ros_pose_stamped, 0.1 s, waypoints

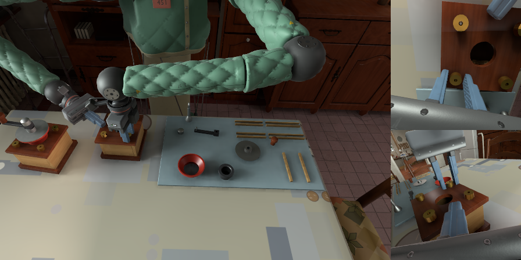R 464 -330 111, 73 66 -19, 67 -74 0, 0. L 541 -243 114, 0 -1 -100, -89 45 0, 28. Base. Camera 1078 -175 716, -63 19 -75, 26 97 3
right_pose: {position: {x: 0.4644, y: -0.3304, z: 0.1110}, orientation: {x: -0.718, y: -0.279, z: -0.595, w: 0.228}}
right_gripper: {position: 0.0000}
left_pose: {position: {x: 0.5408, y: -0.2431, z: 0.1139}, orientation: {x: 0.525, y: -0.851, z: 0.003, w: 0.002}}
left_gripper: {position: 0.0277}
base: {forward: 0.0000, left: 0.0000, turn_left: 0.000}

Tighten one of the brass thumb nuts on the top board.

right_pose: {position: {x: 0.4637, y: -0.3329, z: 0.1001}, orientation: {x: -0.729, y: -0.285, z: -0.580, w: 0.226}}
right_gripper: {position: 0.0001}
left_pose: {position: {x: 0.5413, y: -0.2433, z: 0.1137}, orientation: {x: 0.510, y: -0.860, z: 0.002, w: 0.002}}
left_gripper: {position: 0.0087}
base: {forward: 0.0000, left: 0.0001, turn_left: 0.000}
